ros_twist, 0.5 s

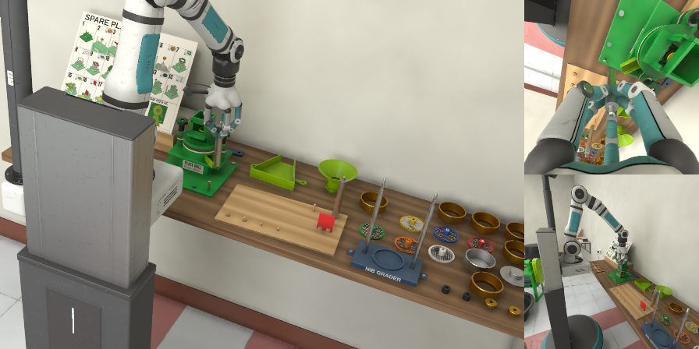R 448 -85 205, 0 -1 -100, 86 -51 1, 14, tips 0 -15 147, 14 -5 147, 9 12 146, -9 13 147, -15 -5 146. Base. Camera -1106 -655 1119, 82 22 -53, 34 -93 13

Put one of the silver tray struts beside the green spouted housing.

twist: {linear: {x: -0.029, y: 0.227, z: -0.028}, angular: {x: 0.00, y: 0.00, z: 0.00}}
gripper: {position: 0.000}
thumb: {thumb_x: 0.000, thumb_y: 0.000, thumb_z: 0.000}
index: {index_x: 0.000, index_y: 0.000, index_z: 0.000}
middle: {middle_x: 0.000, middle_y: 0.000, middle_z: 0.000}
ring: {ring_x: 0.000, ring_y: 0.000, ring_z: 0.000}
little: {little_x: 0.000, little_y: 0.000, little_z: 0.000}
cmd_vel: {linear: {x: 0.000, y: 0.000}, angular: {z: 0.000}}
